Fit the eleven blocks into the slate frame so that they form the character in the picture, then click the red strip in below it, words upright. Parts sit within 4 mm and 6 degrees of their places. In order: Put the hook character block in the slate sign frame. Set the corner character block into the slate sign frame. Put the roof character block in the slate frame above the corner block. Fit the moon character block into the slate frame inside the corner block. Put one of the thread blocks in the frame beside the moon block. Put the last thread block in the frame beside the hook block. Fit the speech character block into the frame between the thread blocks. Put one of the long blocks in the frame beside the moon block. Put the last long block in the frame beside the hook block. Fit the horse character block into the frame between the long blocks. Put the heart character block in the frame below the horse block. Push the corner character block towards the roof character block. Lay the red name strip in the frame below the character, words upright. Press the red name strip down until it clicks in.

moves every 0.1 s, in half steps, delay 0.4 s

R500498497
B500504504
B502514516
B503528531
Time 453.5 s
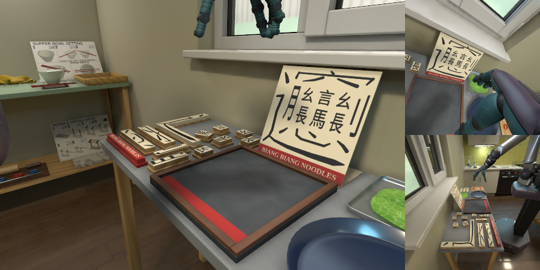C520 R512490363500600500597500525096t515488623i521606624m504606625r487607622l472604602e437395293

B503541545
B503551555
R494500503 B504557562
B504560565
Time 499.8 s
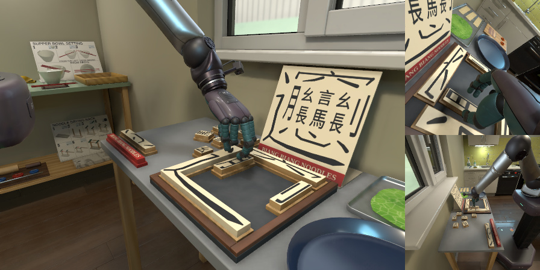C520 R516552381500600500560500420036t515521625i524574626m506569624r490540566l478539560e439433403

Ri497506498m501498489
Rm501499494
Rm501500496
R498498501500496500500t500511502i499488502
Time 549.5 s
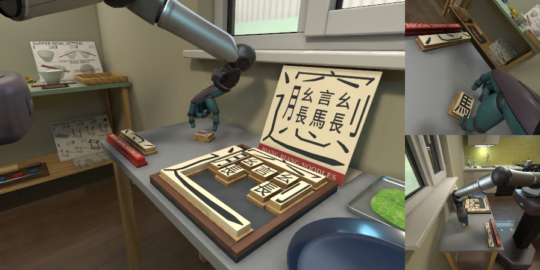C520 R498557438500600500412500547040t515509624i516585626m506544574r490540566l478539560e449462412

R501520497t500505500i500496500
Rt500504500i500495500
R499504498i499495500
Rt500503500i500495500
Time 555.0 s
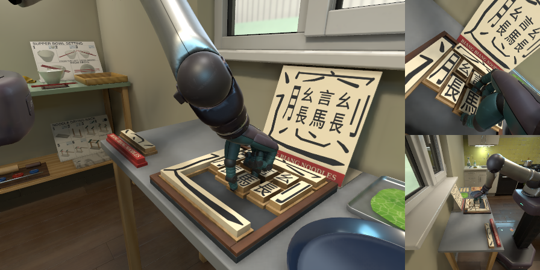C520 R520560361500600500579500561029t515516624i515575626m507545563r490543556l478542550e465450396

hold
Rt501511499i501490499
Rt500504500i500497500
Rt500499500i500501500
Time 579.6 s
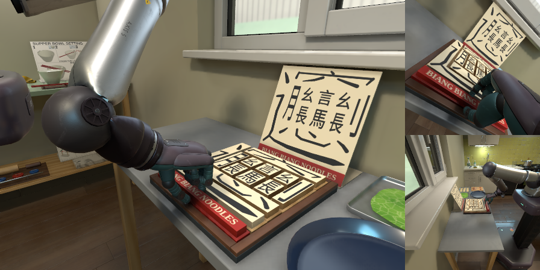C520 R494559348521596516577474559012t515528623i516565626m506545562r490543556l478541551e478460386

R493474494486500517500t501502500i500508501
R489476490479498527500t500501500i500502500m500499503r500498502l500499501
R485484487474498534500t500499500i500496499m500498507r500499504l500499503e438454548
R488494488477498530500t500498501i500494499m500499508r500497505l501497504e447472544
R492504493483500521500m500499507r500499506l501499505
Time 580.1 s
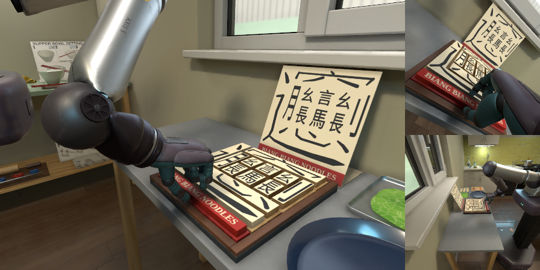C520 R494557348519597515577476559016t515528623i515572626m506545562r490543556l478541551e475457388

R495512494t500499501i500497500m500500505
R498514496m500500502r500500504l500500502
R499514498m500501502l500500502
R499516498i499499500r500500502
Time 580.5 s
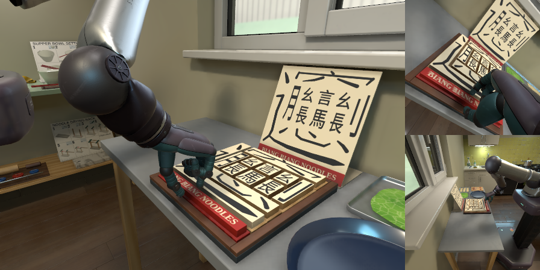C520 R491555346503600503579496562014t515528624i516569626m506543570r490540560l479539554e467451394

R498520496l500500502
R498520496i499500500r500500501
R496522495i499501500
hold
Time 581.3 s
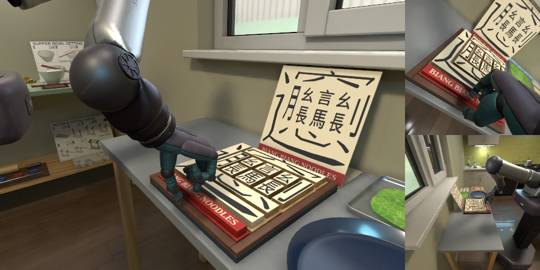C520 R491556346501600502579498561013t515527625i515566624m506544574r490540566l478539559e468453394

R498500495
R501482493
R509460491t500494500i499508501
R526434486t500482500i499520500e475450498
R545416479i500516499e474442492
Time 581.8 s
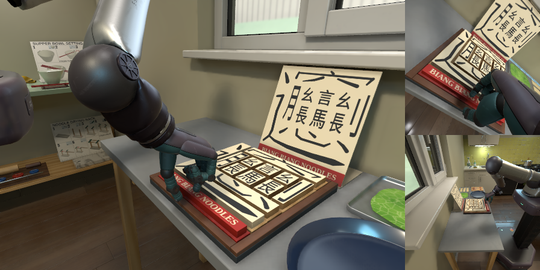C520 R491556346501600501579498561013t515527625i515567625m506544574r490540566l478539559e468452394

R567406469e482444484
R584402462i501501499
R589404459
R586410461
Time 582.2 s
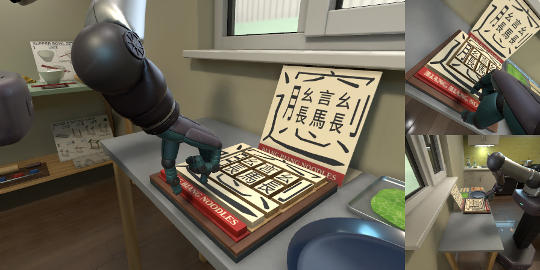C520 R494548344500600500579500561035t515513625i514583626m506544574r490540566l478539559e464446394

R569426468
R551446477
R528468485
hold
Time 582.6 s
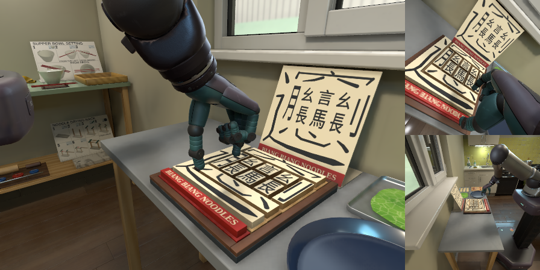C520 R508533339500600500579500561040t515509625i515584625m506544574r490540566l478539559e463438389

hold
hold
hold
hold
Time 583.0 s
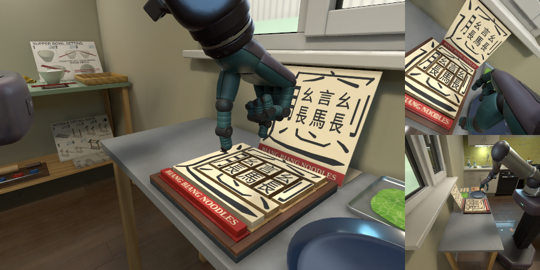C520 R515526336500600500579500561040t515509625i515584625m506544574r490540566l478539559e464435387

hold
hold
hold
hold
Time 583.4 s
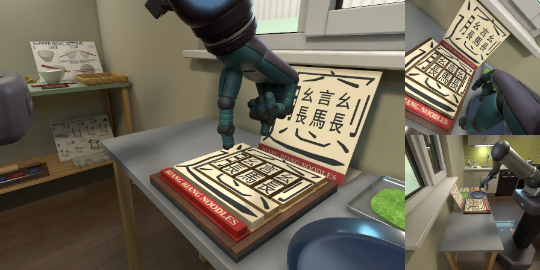C520 R515526336500600500579500561040t515509625i515584625m506544574r490540566l478539559e464435387

hold
hold
hold
hold
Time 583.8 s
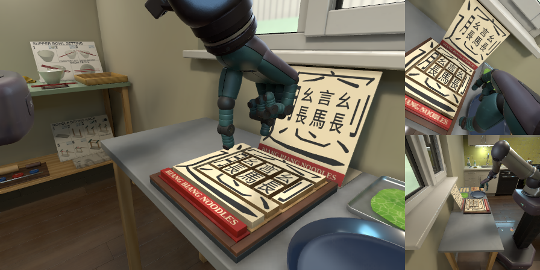C520 R515526336500600500579500561040t515509625i515584625m506544574r490540566l478539559e464435387

done
